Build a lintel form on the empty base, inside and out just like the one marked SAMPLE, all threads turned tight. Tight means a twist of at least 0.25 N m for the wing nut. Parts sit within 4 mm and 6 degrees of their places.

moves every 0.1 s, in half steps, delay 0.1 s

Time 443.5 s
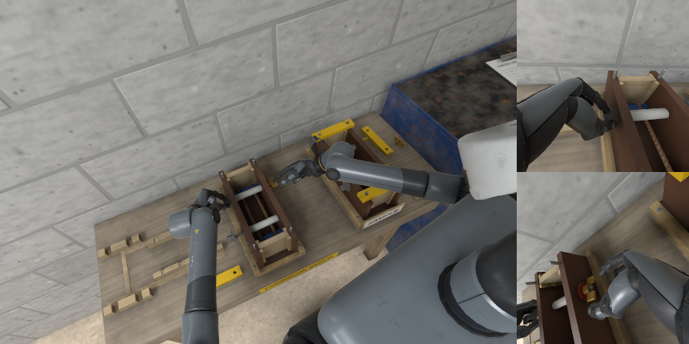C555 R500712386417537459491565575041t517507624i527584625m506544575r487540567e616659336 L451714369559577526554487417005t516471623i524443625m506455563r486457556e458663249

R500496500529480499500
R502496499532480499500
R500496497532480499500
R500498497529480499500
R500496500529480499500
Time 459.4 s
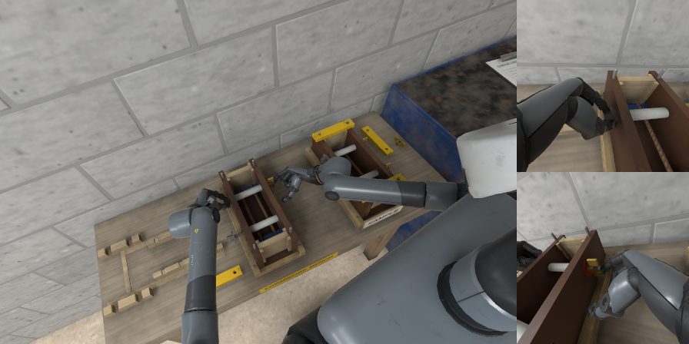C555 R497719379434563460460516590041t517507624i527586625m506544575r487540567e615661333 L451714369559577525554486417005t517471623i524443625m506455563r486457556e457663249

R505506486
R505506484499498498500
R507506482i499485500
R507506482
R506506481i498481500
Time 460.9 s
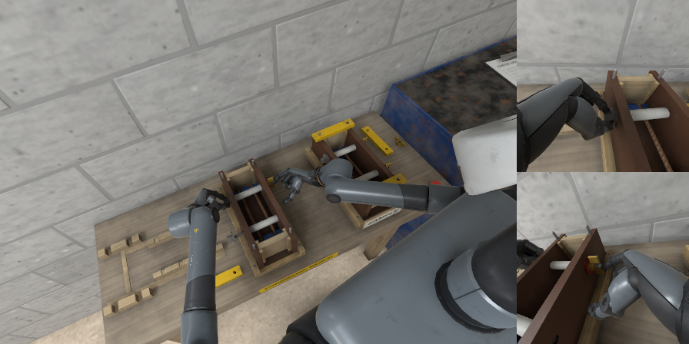C555 R498718378434563460461516591042t517507624i527589625m506544575r487540567e616662331 L450714369559577525553486417006t517472624i524444625m506455563r486457556e457663249

Ri497465494
Ri497465494
Ri497465494
R508500484t500497500i497467495 L502498496t504480494i498520491
R508500487 Lt501496499i500504499
R510500490 Lt500501500i500499500
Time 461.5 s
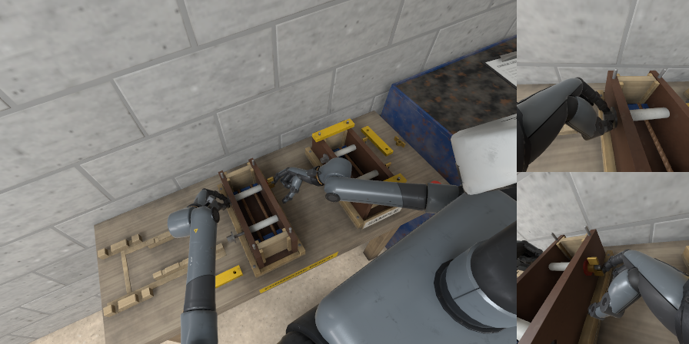C555 R498718379434563460461516591043t517506624i527587625m506544575r487540567e616662331 L450714369559577525553486417007t517473624i524443625m506455563r486457556e457663249

R515500497500498500500t500499500 Lt500501500i500499500
R521498502i497470495 Lt499501500i500498500
R533492508504498499500 L505498496t500501500i500498500
R547482510509498498500i498474495 L505494496t500505499i501490499m500501503r500501503
R553468508517498500500i499492498 L505486496t500511499i501486499m500500506r500501505
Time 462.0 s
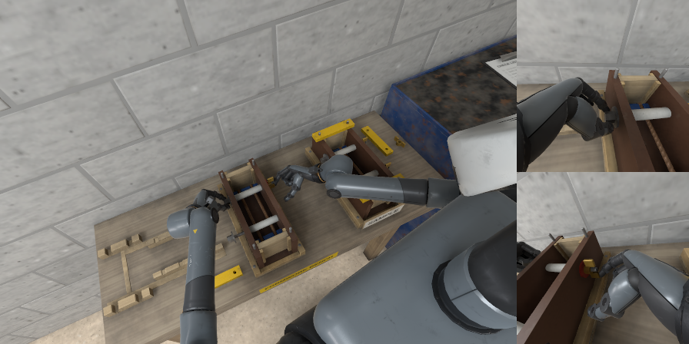C555 R504717381435565461459513590030t517505624i525559621m506544575r487540567e620658333 L451714369559577525553486416012t517476624i525439625m506455564r486458557e457663249

R557456513524500499500i502522504 L496480495t500514500i502483500m500499507r500501505
R562450514529502499500i502527504 L490474493t500513500i502484500m500500506r500501506
R568444512530502497500i502522502 L487466482t500507500m500501505r500501505
R579444509531504495500 L490456463501500502500t500502500m500501504r500501504
R588446508530508493500 L497454445502498503500t500499500
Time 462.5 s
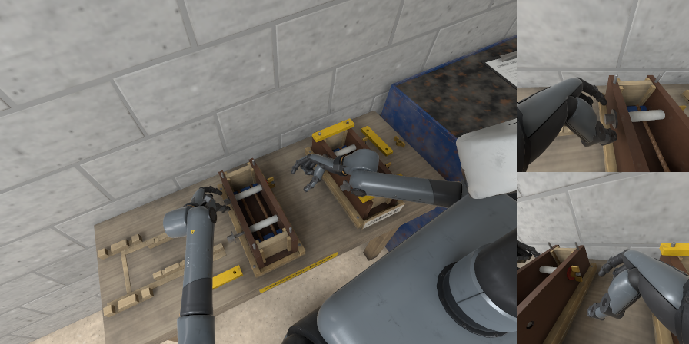C555 R520705385436574479461492592043t517505624i527585625m506544575r487540567e636654322 L448707366559577525554487417037t517491623i527419625m506456573r487460565e455662243

R594450506528510491500 L502460429504498502500r500500501
R595456505526510488500 L508476417m500500501r500500501
R596462506522512486500 L516494414
R596466506518514484500 L519508421499502498500
R598472505517516483500 L520518433498502497500
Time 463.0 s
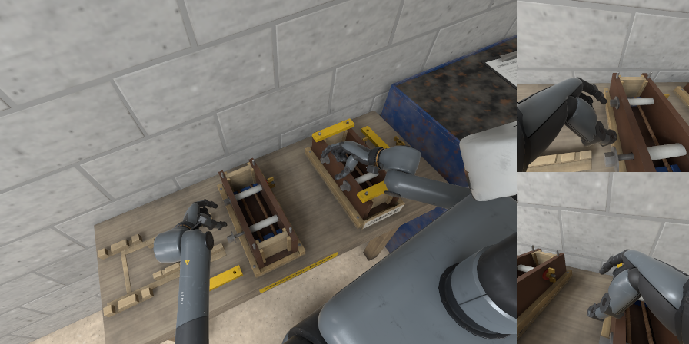C555 R547693388444583504468474591045t517504624i527587625m506544575r487540567e648646303 L450700345557577528555489417036t517490623i527418625m506456575r487460567e458660221

R600476504516518478500 L518520450498502497500
R598482502514518475500e521468437 L513518471
R596488502511518475500 L507514485
R593494501509518471500 L502510493
R592498500507518470500 L503504498499500498500
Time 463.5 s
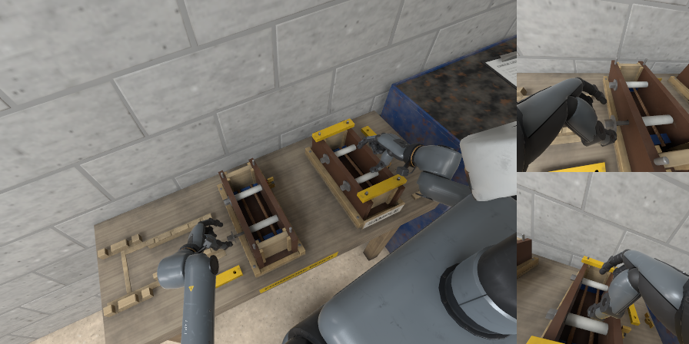C555 R577687389468592524477468592045t517504624i527587625m506544575r487540567e653637287 L454704334558577526554488417036t517490623i527418625m506456575r487460567e461659214

R586504499506518468500 L502502499
R580508498504518468500
R575514497501518467500
R569518496500516466500e501494492
R563522498498514464500e503496500
